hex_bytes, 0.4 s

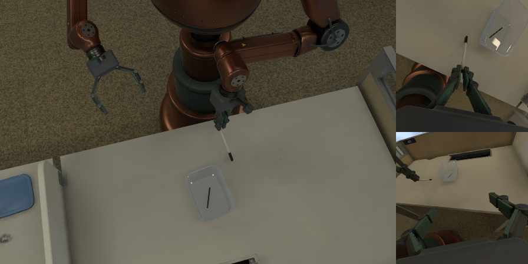R -267 1167 613, 47 56 -68, -83 0 -56, 138. L 62 1187 540, -10 98 -18, -84 -18 -50, 7. Camera 1338, -1 92 39, 100 1 0

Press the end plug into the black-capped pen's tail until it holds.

8008008008008008000008F551C922814B3D9FAFFF
